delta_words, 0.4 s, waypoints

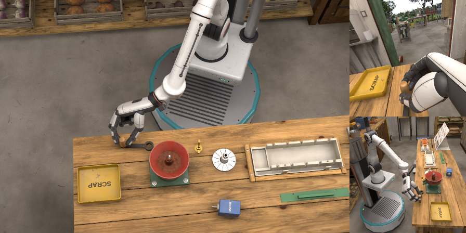R -156 1712 655, -23 68 -69, -97 -7 25, 18, tips 23 47 176, 34 88 178, 8 85 177, -14 61 79, -31 59 72. Base. Camera 1764, 2 91 40, 100 -3 0

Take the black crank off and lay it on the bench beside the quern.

R up 2 away 1 tipaway 0 open 6t500497500i500503500m500503500r500500500l501500501 B500500500
